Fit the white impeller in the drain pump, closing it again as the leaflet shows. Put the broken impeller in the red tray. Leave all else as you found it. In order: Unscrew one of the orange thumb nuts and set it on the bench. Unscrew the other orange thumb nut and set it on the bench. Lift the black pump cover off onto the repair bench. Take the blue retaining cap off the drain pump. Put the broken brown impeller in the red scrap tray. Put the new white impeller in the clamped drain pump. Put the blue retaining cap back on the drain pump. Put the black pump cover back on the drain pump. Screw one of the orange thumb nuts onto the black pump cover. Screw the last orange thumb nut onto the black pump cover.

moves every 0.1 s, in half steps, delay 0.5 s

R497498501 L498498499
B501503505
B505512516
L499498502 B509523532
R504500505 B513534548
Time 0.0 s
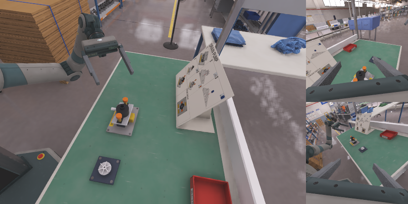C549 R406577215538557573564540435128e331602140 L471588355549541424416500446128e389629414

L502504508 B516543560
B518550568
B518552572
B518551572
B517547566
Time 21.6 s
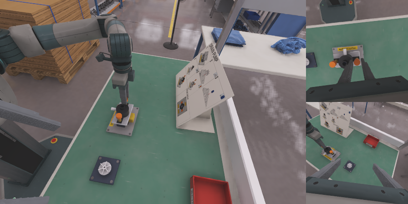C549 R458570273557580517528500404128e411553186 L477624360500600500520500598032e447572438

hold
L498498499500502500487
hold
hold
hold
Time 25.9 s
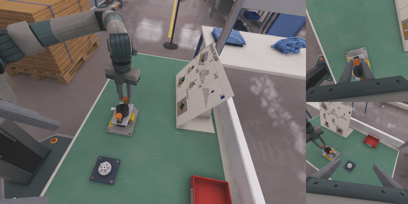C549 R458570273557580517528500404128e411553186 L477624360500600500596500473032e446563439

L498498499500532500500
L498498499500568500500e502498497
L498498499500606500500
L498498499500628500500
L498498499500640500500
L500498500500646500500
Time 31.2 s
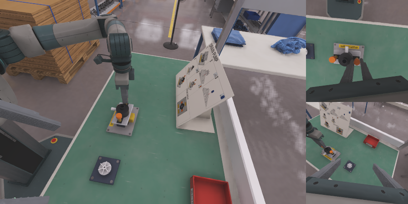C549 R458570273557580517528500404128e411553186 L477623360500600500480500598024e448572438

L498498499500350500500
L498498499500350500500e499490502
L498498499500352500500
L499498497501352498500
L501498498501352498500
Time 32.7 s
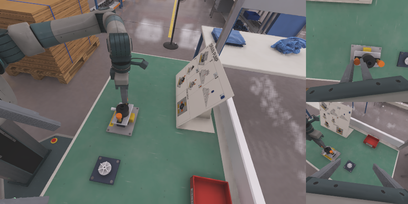C549 R458570273557580517528500404128e411553186 L476623360500600500519500402024e446566438

L500498500500448500510
L499498502500474500508
hold
hold
hold
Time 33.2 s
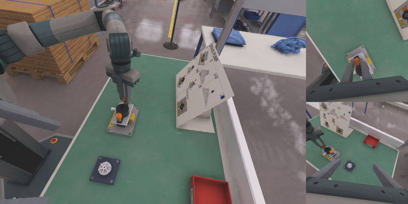C549 R457570273557580517528500404128e411553186 L477623360500600500591500458024e446563439

hold
hold
L498498499501534498500
L498498499501570498500
L498498499500606500500
L498498499500628500500e504510497
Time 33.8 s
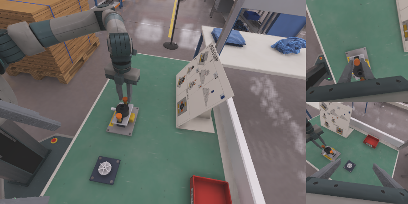C549 R458570273557580517528500404128e411553186 L477623360500600500597500474032e446563439

L498498499500640500500
L498498499500646500500
L497498501500648500500
L500498500500648500500e503512499
L500500500500648500500
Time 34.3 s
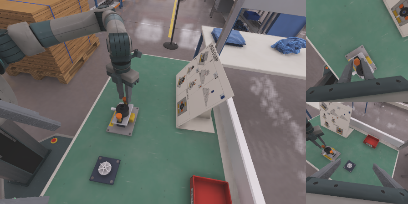C549 R458570273557580517528500404128e411553186 L477623360500600500579500439032e446564439

L498500499500650500500
L497498501500650500500
L497498501500648500500e502506497
L497498501500648500500
L498498499500648500500
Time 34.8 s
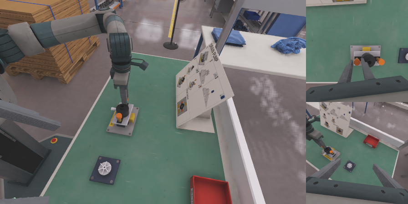C549 R458570273557580517528500404128e411553186 L477623360500600500489500401032e447566438

L498496499500648500500
L498498499500648500500
L497498501500648500500e503512499
L497500501500650500500
L498498499500650500500
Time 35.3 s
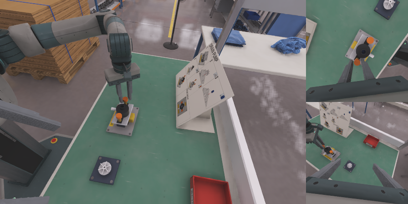C549 R458570273557581517528500404128e411553186 L477623360500600500409500460032e447568438

L498500499500648500500
L498498499500648500500e502504497
L497498501500648500500
L497498501500648500500
L497496501500646500500
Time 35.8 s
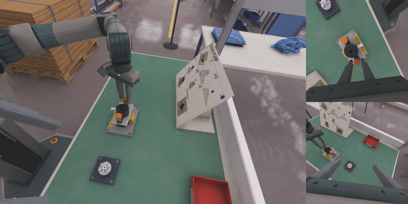C549 R458570273557580517528500404128e411553186 L477623360500600500419500559032e447570438

L498498499501634498500
L498498499501618498500
L498498499501584498500
L497498501500552500500
L497498501502524501500
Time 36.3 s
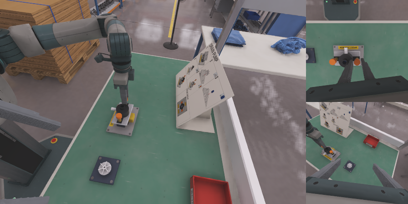C549 R458570273557580517528500404128e411553186 L477623360500600500511500599032e447572438

hold
hold
L498498499500500500487
hold
hold
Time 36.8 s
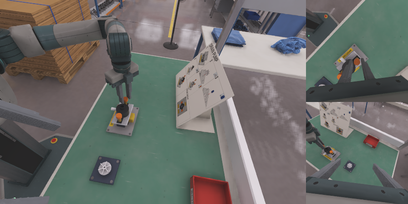C549 R458570273557580517528500404128e411553186 L477623360500600500570500571032e448574438

hold
hold
L498498499500500500493
L498498499500500500504
hold
